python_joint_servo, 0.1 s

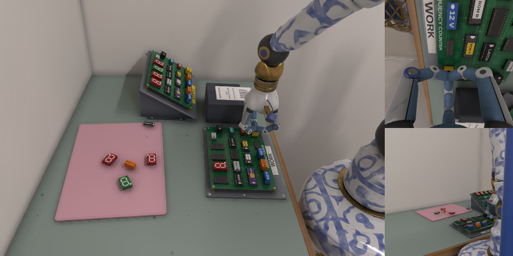R joints 5 13 -37 131 13 39 -24, 314 -201 33, 0 1 -100, 89 -46 0, 0, tips 0 -9 128, 6 3 128, -6 3 128. Torso joints 483. Base. Camera 534 484 594, -5 -78 -63, -100 1 6
arm.servo_j([0.086, 0.235, -0.639, 2.288, 0.230, 0.684, -0.418])
arm.gripper.move(0.000)
arm.move_thumb(0.000, -0.009, 0.128)
arm.move_index(0.006, 0.003, 0.128)
arm.move_middle(-0.006, 0.003, 0.128)
torso.move(0.483)
base.move(0.000, 0.000, 0.000)

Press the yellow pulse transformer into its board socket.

arm.servo_j([0.064, 0.204, -0.653, 2.285, 0.191, 0.706, -0.379])
arm.gripper.move(0.007)
arm.move_thumb(0.000, -0.013, 0.132)
arm.move_index(0.011, 0.006, 0.132)
arm.move_middle(-0.011, 0.006, 0.131)
torso.move(0.482)
